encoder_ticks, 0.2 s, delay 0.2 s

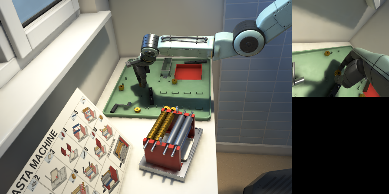R joints -41 41 51 -31 -71 59, 682 412 63, 0 0 -100, 98 -22 0, 8, tips 20 36 148, 21 74 150, 8 54 76, -13 51 67. Torso joints 689. Base. Camera -211 913 720, 70 -40 -59, -56 -82 -11
1579,2512,2626,1697,1246,2716,8,20,36,148,21,74,150,8,54,76,-13,51,67,689,0,0,2048

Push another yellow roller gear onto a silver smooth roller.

1597,2447,2781,1827,1160,2691,0,22,53,143,24,58,145,8,54,76,-13,51,67,689,0,0,2048
